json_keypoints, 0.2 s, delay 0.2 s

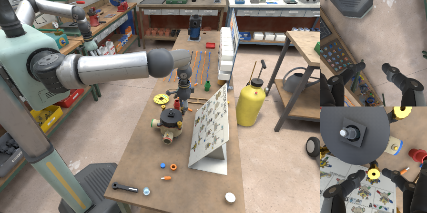R 574 -400 159, -1 0 -100, 57 82 -1, 32, tips 0 -26 145, 23 98 133, 0 24 147, -23 102 129. L 455 302 285, 0 1 -100, -1 100 1, 32, tips 0 26 145, 23 -103 129, 0 -24 147, -23 -100 131. Base. Camera -65 -874 857, 53 54 -65, 69 -72 -5
{"right": {"points": [575.2, -399.2, 279.1, 559.1, -420.9, 159.3, 589.2, -378.2, 158.9], "thumb": [0.0, -25.8, 144.7], "index": [23.0, 97.9, 133.3], "middle": [0.0, 24.1, 146.8], "ring": [-23.0, 102.1, 129.3]}, "left": {"points": [454.5, 301.0, 405.4, 454.7, 327.8, 285.6, 455.0, 275.8, 285.3], "thumb": [0.0, 25.6, 145.0], "index": [23.0, -103.1, 128.7], "middle": [0.0, -24.1, 146.5], "ring": [-23.0, -100.3, 131.3]}, "base": [0.0, 0.0, 0.000]}

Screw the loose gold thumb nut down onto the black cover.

{"right": {"points": [574.5, -398.6, 279.5, 578.4, -419.1, 159.6, 569.7, -378.7, 159.5], "thumb": [0.0, -20.8, 144.7], "index": [23.0, 102.9, 129.3], "middle": [0.0, 18.1, 146.8], "ring": [-23.0, 102.5, 128.9]}, "left": {"points": [454.4, 301.0, 405.5, 454.6, 327.9, 285.7, 454.9, 275.5, 285.3], "thumb": [0.0, 26.1, 145.1], "index": [23.0, -103.0, 128.7], "middle": [0.0, -23.6, 146.5], "ring": [-23.0, -103.3, 128.4]}, "base": [-0.1, -0.1, 0.000]}
